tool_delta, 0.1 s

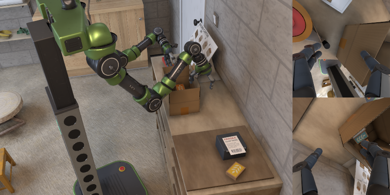R 235 966 1339, -3 98 18, -86 -12 50, 98, tips 0 -58 145, 12 57 147, -12 57 147. L 94 1043 1674, 27 88 -40, 31 -47 -83, 99, tips 0 59 145, 12 -58 146, -12 -58 147. Base. Camera 1193, -5 61 79, 100 8 0

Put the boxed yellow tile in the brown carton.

R501439485489461552501t500500500i500501500m500500500 L500500500500500500501t500500500i500500501m500500500 B500500500
